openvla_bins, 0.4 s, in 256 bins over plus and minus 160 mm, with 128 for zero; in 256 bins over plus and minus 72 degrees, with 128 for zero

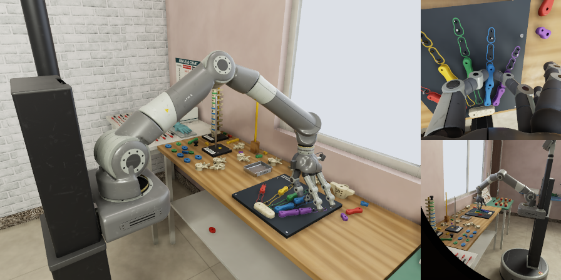R 365 215 1053, 4 96 26, 41 22 -89, 8, tips 0 -17 176, 30 113 166, 0 15 178, -30 113 166. Base. Camera 644, 0 -93 -37

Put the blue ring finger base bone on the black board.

127 131 129 129 128 128 0 128 128 128 128 128 128 128 128 128 128 128 128 128 128 128
